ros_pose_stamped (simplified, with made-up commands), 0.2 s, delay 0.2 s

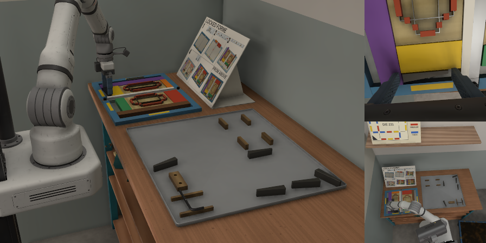R 335 499 34, -1 -1 -100, -3 -100 1, 89. Base. Camera -35 -1199 692, 35 83 -43, 92 -39 -1
pose: {position: {x: 0.3350, y: 0.4985, z: 0.0343}, orientation: {x: 1.000, y: -0.013, z: -0.007, w: 0.004}}
gripper: {position: 0.0890}
base: {forward: 0.0000, left: 0.0000, turn_left: 0.000}

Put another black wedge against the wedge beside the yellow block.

pose: {position: {x: 0.3349, y: 0.4986, z: 0.0412}, orientation: {x: 1.000, y: -0.013, z: -0.001, w: 0.005}}
gripper: {position: 0.0883}
